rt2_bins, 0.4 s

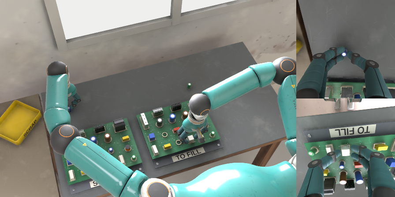R 374 23 51, 3 1 -100, -8 100 1, 25, tips 0 -21 146, 12 21 146, -12 21 147. L 621 467 28, 0 -1 -100, 12 -99 1, 3, tips 0 10 144, 12 -10 145, -12 -11 146. Base. Camera -244 326 1289, 55 -12 -83, -20 -98 1

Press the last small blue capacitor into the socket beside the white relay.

0 128 129 140 128 128 128 203 128 128 128 128 128 128 128 128 128 128 128 128 128 128 128 255 128 131 129 128 126 129 128 126 129 128 128 128
